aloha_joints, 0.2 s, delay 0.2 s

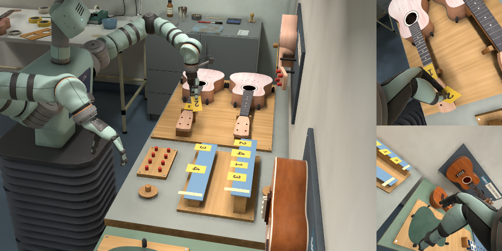R joints 55 136 -40 124 123 -62 54, 381 -434 287, 0 0 -100, 97 -25 0, 81, tips 13 -10 103, 18 89 104, 3 90 105. L joints 97 82 -87 108 -104 92 -49, 490 263 147, 27 -59 -76, 29 -70 65, 0, tips 13 -32 104, 14 -42 105, 5 -37 58. Torso joints 237. Base. Camera 779 -1355 934, -17 86 -49, 98 20 2
[1.694, 1.427, -1.511, 1.888, -1.814, 1.607, -0.855, 0.00, 0.013, -0.032, 0.104, 0.014, -0.042, 0.105, 0.005, -0.037, 0.058, 0.953, 2.370, -0.690, 2.156, 2.155, -1.078, 0.949, 1.00, 0.013, -0.010, 0.103, 0.018, 0.089, 0.104, 0.003, 0.090, 0.105, 0.237, 0.000, 0.000, 0.000]

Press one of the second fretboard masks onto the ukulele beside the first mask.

[1.680, 1.637, -1.571, 1.873, -1.832, 1.674, -1.371, 0.00, 0.015, -0.036, 0.103, 0.014, -0.043, 0.105, 0.005, -0.037, 0.059, 0.951, 2.368, -0.687, 2.155, 2.153, -1.079, 0.950, 1.00, 0.013, -0.010, 0.103, 0.018, 0.089, 0.104, 0.003, 0.090, 0.105, 0.237, 0.000, 0.000, 0.000]
